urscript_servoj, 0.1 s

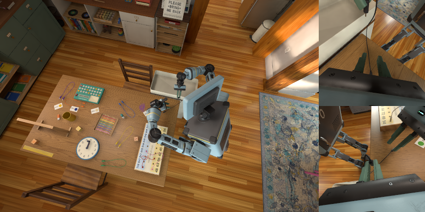R joints 109 66 -73 119 -52 76 -64, 386 -186 186, -29 64 -71, 91 42 0, 11. L joints 128 12 -108 82 -35 65 93, 437 -72 124, -52 -47 -71, -67 74 0, 32. Torso joints 331. Base. Camera 340 419 1417, 13 -32 -94, -89 -46 4
servoj([1.9051, 1.1455, -1.2689, 2.0792, -0.9095, 1.3303, -1.1246]) # right
rq_move(229) # right
servoj([2.2390, 0.2056, -1.8830, 1.4310, -0.6045, 1.1301, 1.6266]) # left
rq_move(182) # left
set_torso([0.331])
set_base([0.000, 0.000, 0.0000])

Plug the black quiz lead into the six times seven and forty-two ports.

servoj([1.9024, 1.1324, -1.2699, 2.0612, -0.9139, 1.3337, -1.1300]) # right
rq_move(254) # right
servoj([2.2446, 0.2708, -1.9132, 1.5348, -0.6243, 0.9857, 1.7198]) # left
